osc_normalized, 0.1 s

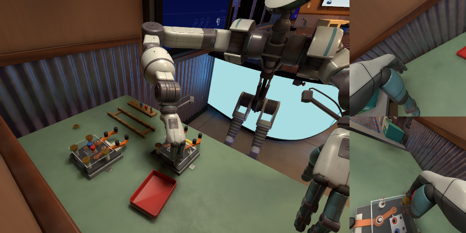R 746 -165 84, 2 3 -100, 74 67 4, 14, tips 21 34 153, 23 82 155, 9 54 93. L 811 219 241, 1 0 -100, -100 0 -1, 119, tips 21 14 152, 30 -130 154, 6 -130 154. Base. Camera 1167 80 600, -70 -43 -56, -55 84 4

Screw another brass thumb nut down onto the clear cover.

[0.000, 0.000, 0.007, 0.000, 0.000, 0.000, 0.64, 0.000, -0.019, 0.000, 0.000, 0.019, 0.000, 0.000, 0.000, 0.000, 0.000, 0.000, 0.000, 0.000, 0.000, 0.000, -1.00, 0.000, 0.000, 0.000, 0.000, 0.000, 0.000, 0.000, 0.000, 0.000, 0.000, 0.000, 0.000]
